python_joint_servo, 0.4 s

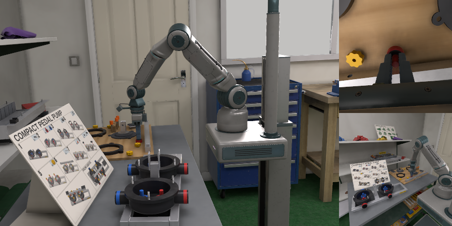R joints -20 37 -36 115 35 39 -36, 513 -66 904, 0 0 -100, -4 -100 0, 11. Torso joints 545. Base. Camera 434 1627 1399, -5 -97 -22, -100 6 -4
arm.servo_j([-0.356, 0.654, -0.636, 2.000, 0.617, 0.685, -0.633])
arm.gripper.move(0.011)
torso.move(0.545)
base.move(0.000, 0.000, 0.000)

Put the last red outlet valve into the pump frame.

arm.servo_j([-0.414, 0.590, -0.685, 1.999, 0.556, 0.742, -0.568])
arm.gripper.move(0.000)
